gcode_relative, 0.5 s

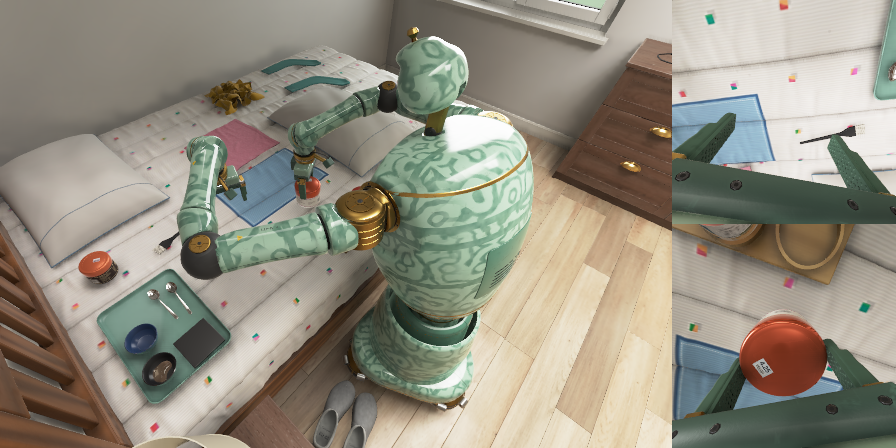R 533 101 132, 0 0 -100, -62 79 -1, 88. L 562 381 214, 16 -4 -99, 25 97 0, 110. Base. Camera -158 587 923, 48 -44 -76, -65 -76 2

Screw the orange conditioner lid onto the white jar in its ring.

T1 G91 G1 X5.6 Y-9.9 Z22.0 A0.2 B0.4 C60.6 S64.6
